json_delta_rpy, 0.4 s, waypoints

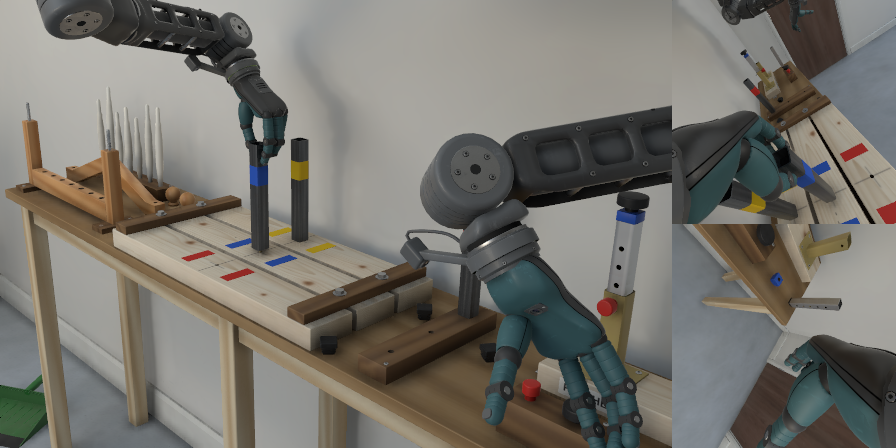R -234 -245 197, -76 -11 -64, 45 -79 -41, 96, tips 15 -12 123, 21 106 124, 4 106 125, -13 107 122. L 464 275 224, -1 1 -100, 44 90 0, 10, tips 17 -34 123, 25 -66 126, 6 -52 122, -10 -43 55. Base. Camera -816 -217 565, 91 25 -33, 27 -96 1

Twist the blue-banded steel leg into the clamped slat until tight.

{"right": {"position": {"x": -1.1, "y": -0.4, "z": 0.2}, "rotation": {"roll": 0.0, "pitch": 0.1, "yaw": 0.0}, "thumb": {"thumb_x": 0.0, "thumb_y": 0.1, "thumb_z": 0.0}, "index": {"index_x": 0.0, "index_y": -0.1, "index_z": 0.0}}, "left": {"position": {"x": -2.5, "y": 1.4, "z": -2.0}, "rotation": {"roll": 0.4, "pitch": -0.1, "yaw": 37.5}, "grip": 0.23, "thumb": {"thumb_x": -0.1, "thumb_y": 9.5, "thumb_z": 0.4}, "index": {"index_x": 0.4, "index_y": -8.6, "index_z": 0.1}, "middle": {"middle_x": 0.0, "middle_y": -10.5, "middle_z": 0.8}, "ring": {"ring_x": 0.0, "ring_y": 0.5, "ring_z": 1.5}}, "base": {"forward": 0.0, "left": -0.1, "turn_left": 0.0}}
